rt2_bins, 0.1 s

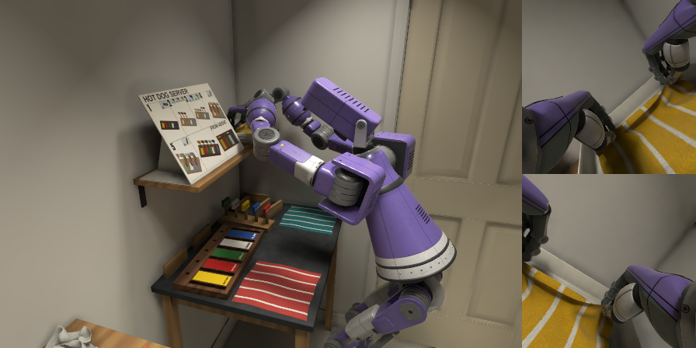R 763 -187 478, 41 8 -91, 89 18 41, 0, tips 16 42 123, 22 53 126, 4 52 124, -12 48 122. L 710 -26 479, 41 2 -91, -91 -4 -41, 0, tips 16 -42 122, 20 -56 125, 4 -56 124, -12 -53 122. Base. Camera -311 1086 792, 58 -74 -34, -79 -61 -2

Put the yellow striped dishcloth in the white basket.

0 132 129 124 128 128 128 255 128 128 128 128 128 128 128 128 128 128 128 128 132 129 124 128 129 129 255 128 128 128 128 128 128 128 128 128 128 128 128 128 128 128
